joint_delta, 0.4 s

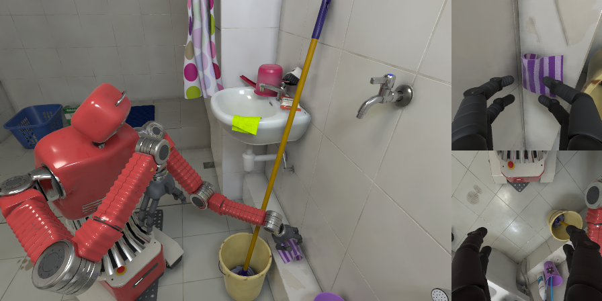R joints 121 9 -63 111 99 -115 14, 471 19 690, 0 0 -100, 0 100 0, 126, tips 18 -74 147, 18 74 147, -18 74 147, -18 -74 147. L joints 69 9 2 58 -22 -77 41, 776 455 321, 25 49 -84, -63 -57 -52, 46, tips 18 33 146, 18 -29 146, -18 -29 145, -18 29 146. Torso joints 22. Camera 980 -339 1284, -50 69 -52, 81 59 0

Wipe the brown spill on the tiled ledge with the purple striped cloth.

L479459481655478395488514t500505501i500491501m500491501r500508501
